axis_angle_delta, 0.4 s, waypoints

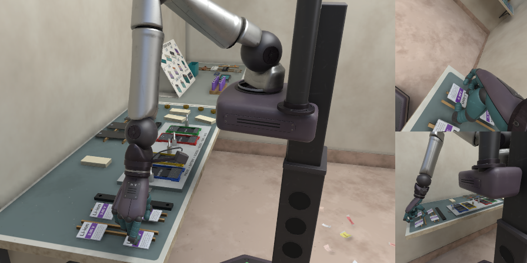R 245 399 35, 3 -22 -97, -13 97 -22, 30, tips 16 16 107, 16 79 107, 6 43 74, -10 40 66, -21 39 60. Base. Camera -99 981 573, 31 -87 -39, -94 -34 1

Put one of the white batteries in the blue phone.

position: 0.2 -0.1 -3.0; rotation: -0.82 -0.52 0.24 2.2; gripper: 3.0; thumb: 0.0 0.0 0.0; index: 0.0 0.0 0.0; middle: 0.0 0.0 0.0; ring: 0.0 0.0 0.0; little: 0.0 0.0 0.0
base: 0.0 0.0 0.0
